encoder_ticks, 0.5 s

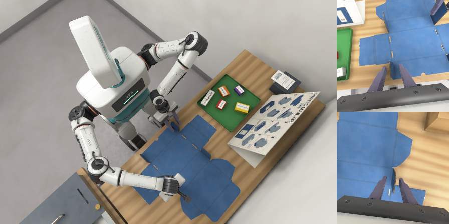R joints 106 18 -115 58 -67 81 35, 604 -166 55, 3 0 -100, 1 -100 0, 45. L joints 131 21 -119 134 -94 63 110, 374 80 64, 41 0 -91, 0 -100 0, 45. Torso joints 286. Base. Camera 655 -131 1212, -30 20 -93, 72 69 -8
3259,2257,739,2713,1282,2964,2443,45,3538,2288,695,3577,976,2764,3304,45,286,0,0,2048

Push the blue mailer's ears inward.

3252,2258,739,2713,1280,2958,2444,0,3531,2285,690,3577,965,2762,3310,0,286,0,0,2048
